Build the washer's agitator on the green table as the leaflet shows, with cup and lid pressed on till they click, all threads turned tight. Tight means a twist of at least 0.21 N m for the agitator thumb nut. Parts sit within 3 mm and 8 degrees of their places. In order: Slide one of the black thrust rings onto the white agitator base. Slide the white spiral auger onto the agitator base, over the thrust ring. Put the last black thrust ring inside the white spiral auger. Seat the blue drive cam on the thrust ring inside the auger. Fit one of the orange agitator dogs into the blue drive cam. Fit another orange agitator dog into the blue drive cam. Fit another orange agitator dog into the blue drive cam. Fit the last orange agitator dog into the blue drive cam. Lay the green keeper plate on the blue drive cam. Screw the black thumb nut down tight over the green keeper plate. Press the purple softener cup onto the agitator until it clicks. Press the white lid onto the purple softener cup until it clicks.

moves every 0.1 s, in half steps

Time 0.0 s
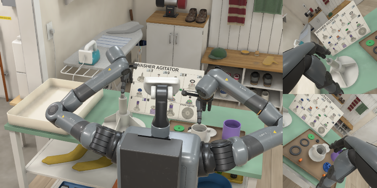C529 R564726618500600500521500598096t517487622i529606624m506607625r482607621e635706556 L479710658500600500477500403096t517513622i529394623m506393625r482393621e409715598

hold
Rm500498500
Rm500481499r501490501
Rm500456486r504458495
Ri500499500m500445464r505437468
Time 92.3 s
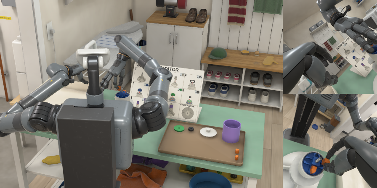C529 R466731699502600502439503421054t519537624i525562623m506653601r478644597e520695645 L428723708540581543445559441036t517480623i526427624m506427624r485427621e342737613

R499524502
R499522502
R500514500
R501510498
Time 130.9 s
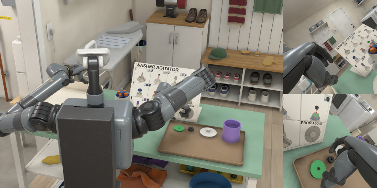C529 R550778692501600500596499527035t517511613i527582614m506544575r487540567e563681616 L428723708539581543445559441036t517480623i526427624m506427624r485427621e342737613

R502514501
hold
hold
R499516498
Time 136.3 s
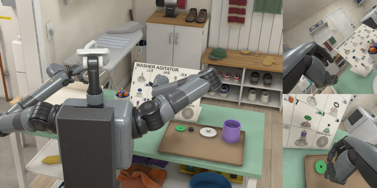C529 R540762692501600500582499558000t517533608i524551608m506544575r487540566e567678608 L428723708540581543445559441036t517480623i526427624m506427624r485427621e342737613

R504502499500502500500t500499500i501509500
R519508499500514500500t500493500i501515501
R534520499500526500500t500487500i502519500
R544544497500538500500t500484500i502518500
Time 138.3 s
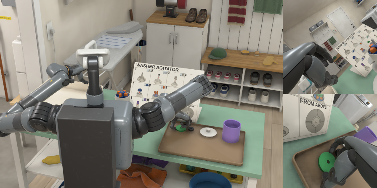C529 R552793691501600500598499519035t517511612i527581614m506544575r487540566e562692621 L428723708539581543445559441036t517480623i526427624m506427624r485427621e342737613

hold
hold
Rt500503496i500497496
Rt500505495i499495495
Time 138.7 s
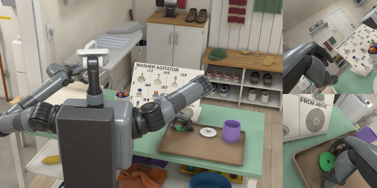C529 R552793691501600500598499519033t517512610i527581612m506544575r487540566e562692621 L428723708540581543445559441036t517480623i526427624m506427624r485427621e342737613

Rt500501500i500499500
Rt500502502i500497502m500500499
Rt500504502i499494501m500500497r500500497
Rt501507500i500492499
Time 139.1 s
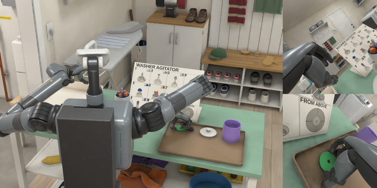C529 R552793691501600500598499519032t517513611i527580613m506544573r487540565e562692621 L428723708540581543445559441036t517480623i526427624m506427624r485427621e342737613

Rm500500497r500500497
Rm500500497r500500497
Rm500500497r500500497
Rm500500497r500500497
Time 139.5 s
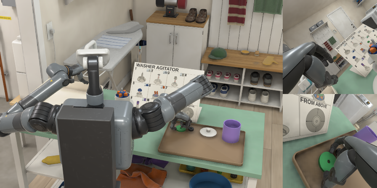C529 R552793691501600500598499519032t517513611i527580613m506544569r487540561e562692621 L428723708540581543445559441036t517480623i526427624m506427624r485427621e342737613

Rm500500497r500500497
hold
Rm500500497r500501498
R500498500
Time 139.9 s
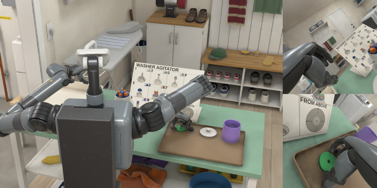C529 R552793691501600500598499519032t517513611i527580613m506544566r487541558e562692621 L428723708540581543445559441036t517480623i526427624m506427624r485427621e342737613

R500496500
R500492500m500501498r500501499
R500488500
R500482500e498486499
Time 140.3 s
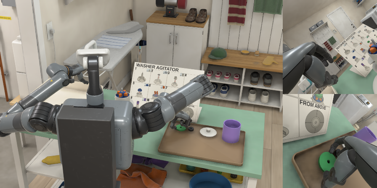C529 R552791691501600500598499519032t517513611i527580613m506545563r487542557e562692620 L428723708540581543445559441036t517480623i526427624m506427624r485427621e342737613

R500474500
R500460500500496500500
R498448499500490500500
R489434501500480500500
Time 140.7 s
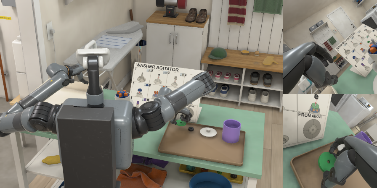C529 R552782691501600500597499524032t517513611i527580613m506545563r487542557e564687618 L428723708540581543445559441036t517480623i526427624m506427624r485427621e342737613

R479422501500470500500
R464412503500464500500e515460460
R451408503500460500500e510460463
R437412504500458500500e506466471
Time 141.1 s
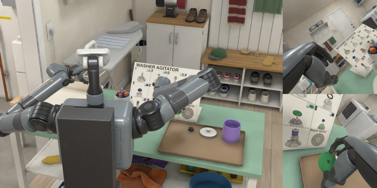C529 R543763692501600501587499550032t517513611i527580613m506545563r487542557e567679609 L428723708540581543445559441036t517480623i526427624m506427624r485427621e342737613

R429416504500458500500e502470478
R422422506500456500500e495472486
R415426506500456500500
R410430505498458499500
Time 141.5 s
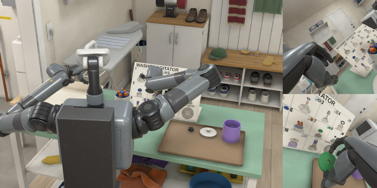C529 R526746693501600501566499575032t517513611i527579613m506545563r487542557e566673606 L428723708540581543445559441036t517480623i526427624m506427624r485427621e342737613

R408436504498458501500
R405440506499456502500
R403444505499456502500e477474515
R401448506500458500500e472472519
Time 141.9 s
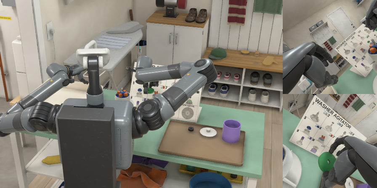C529 R505734694501600500539500592032t517513611i527579613m506545563r487542557e562668608 L428723708539581543445559441036t517480623i526427624m506427624r485427621e342737613

R399452506502458501500e469478523
R401458506499458502500e468482525
R407466506499462502500e468484527
R418476505502466501500
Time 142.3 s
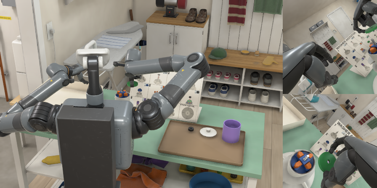C529 R484726695500600501510499600032t517513611i527579613m506545563r487542557e555664614 L428723708539581543445559441036t517480623i526427624m506427624r485427621e342737613

R427488503502470501500
R445502504499476502500
R462514502499484502500
R481512501499492502500
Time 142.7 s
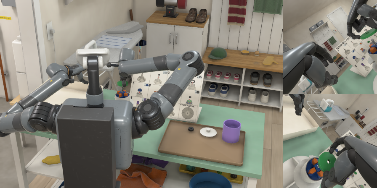C529 R473727696500600500494500600032t517513611i527579613m506545563r487542557e551664619 L428723708539581543445559441036t517480623i526427624m506427624r485427621e342737613

hold
hold
hold
hold
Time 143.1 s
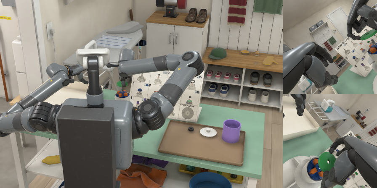C529 R473727696500600500493500600032t517513611i527579613m506545563r487542557e550664620 L428723708540581543445559441036t517480623i526427624m506427624r485427621e342737613

R500510500
R501518498501498498500
R499518498
R500512500
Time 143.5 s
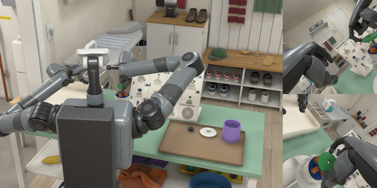C529 R473730696500600500492500600032t517513611i527579613m506545563r487542557e550665620 L428723708540581543445559441036t517480623i526427624m506427624r485427621e342737613

R500510500
R500512500
R500516500e498500501
R502518501
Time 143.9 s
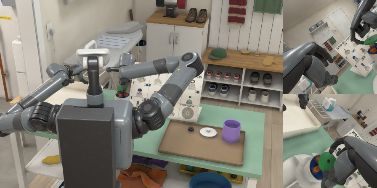C529 R473733696500600500493500600032t517513611i527579613m506545563r487542557e550666621 L428723708540581543445559441036t517480623i526427624m506427624r485427621e342737613

R500520500
R500522500
R500518500
R500512500
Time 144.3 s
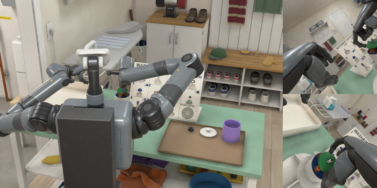C529 R473737696500600500493500600032t517513611i527579613m506545563r487542557e550667622 L428723708540581543445559441036t517480623i526427624m506427624r485427621e342737613

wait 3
Rt501503500i500497500
Rt500501500i500499500
Rt500499501i500501501
Rt500499503i500502503
Rt500499503
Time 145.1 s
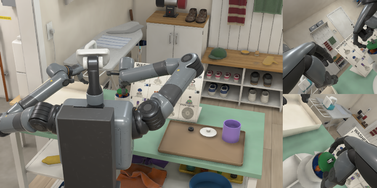C529 R473737696500600501493500600035t517511613i527581614m506545563r487542557e550668622 L428723708540581543445559441036t517480623i526427624m506427624r485427621e342737613

Rt500499502
hold
hold
R500490500
R501472498
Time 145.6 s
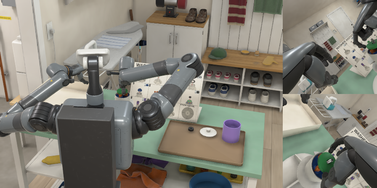C529 R473736696500600500493500600036t517510615i527582616m506545563r487542557e550668622 L428723708540581543445559441036t517480623i526427624m506427624r485427621e342737613

R501468498m500500501r500500501
R500482500m500499505r500499505
R500494500t500499500i500501500m500500506r500498506
Rm500500506r500498506
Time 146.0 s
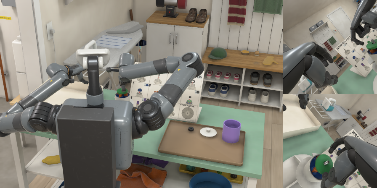C529 R473732696500600501493500600036t516510615i527582616m506544568r487541562e550666621 L428723708540581543445559441036t517480623i526427624m506427624r485427621e342737613

Rm500500506r500499505
Rt501499501i500502501m500500505r500500503
R500500500t500495505i500507506m500501514
Rt500488508i501515508m500509533
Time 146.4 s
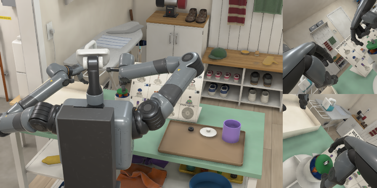C529 R473732696500600501493499600043t517506618i527588620m506544581r487540566e550666621 L428723708540581543445559441036t517480623i526427624m506427624r485427621e342737613

Rt500483507i501516507m500537547r500500501
Rt500483502i501511502m500558537
Rm500546517
Ri500504499m500529502
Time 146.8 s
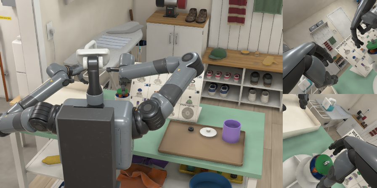C529 R473732696500600500493500600095t516488622i529603624m506598625r487540567e550666621 L428723708540581543445559441036t517480623i526427624m506427624r485427621e342737613

Rm500512499
hold
hold
Rm500501500
hold
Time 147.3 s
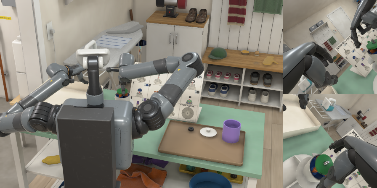C529 R473732696500600500493500600096t516487622i529606624m506607624r487540567e550666621 L428723708540581543445559441036t517480623i526427624m506427624r485427621e342737613

Re507516506
Re517542513
Re521558516
R504502501500502500500e520570518
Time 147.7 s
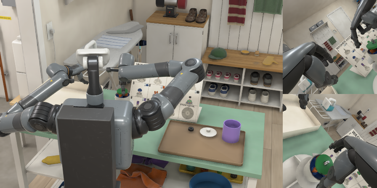C529 R473732696500600501493499600096t516487622i529606624m506607624r487540567e553674623 L428723708540581543445559441036t517480623i526427624m506427624r485427621e342737613

Re516572517
Re512572516
Re506574516
Re502576515
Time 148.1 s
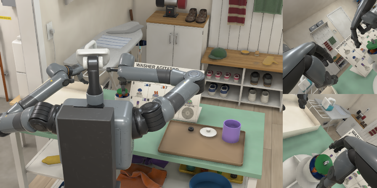C529 R473732696500600501493499600096t516487622i529606624m506607624r487540567e556690627 L428723708540581543445559441036t517480623i526427624m506427624r485427621e342737613

R500502500e498582514
R500502500e490584514 Le500498500
Re482584514
Re477588510
